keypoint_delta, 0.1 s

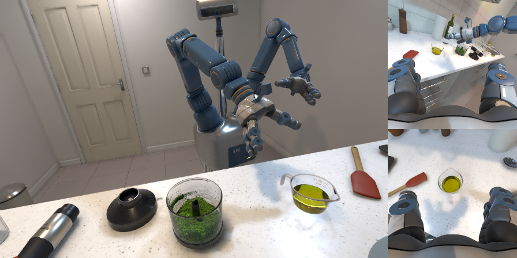R 182 212 435, 44 65 -62, -88 16 -46, 115, tips 0 -72 116, 15 70 117, -15 70 117. L 384 179 738, -50 7 -86, -80 -42 43, 115, tips 0 72 116, 15 -71 117, -15 -71 117. Camera 376, -4 38 93, 99 10 0

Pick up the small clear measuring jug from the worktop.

R543517488483508476469498503t500500500i500500500 L500500500501500500500500500
